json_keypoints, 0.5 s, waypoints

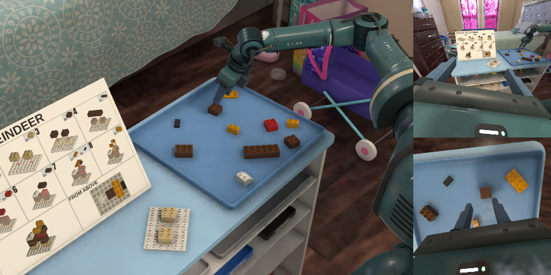R 440 -567 84, 31 -17 -94, -52 -85 -2, 44. L 361 292 266, 63 -78 -7, -77 -59 -24, 110. Base. Camera 481 741 1039, 0 -76 -65, -100 -1 2
{"right": {"points": [402.4, -546.6, 196.6, 456.5, -539.3, 85.0, 422.9, -594.2, 83.7]}, "left": {"points": [285.7, 385.6, 274.5, 310.9, 253.7, 250.2, 410.5, 330.9, 282.0]}, "base": [0.0, 0.0, 0.000]}

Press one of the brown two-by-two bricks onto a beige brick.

{"right": {"points": [405.6, -559.6, 179.1, 459.7, -554.7, 67.3, 424.4, -608.6, 66.5]}, "left": {"points": [285.8, 385.6, 274.4, 311.0, 253.7, 250.2, 410.6, 330.9, 281.8]}, "base": [0.1, 0.0, 0.000]}
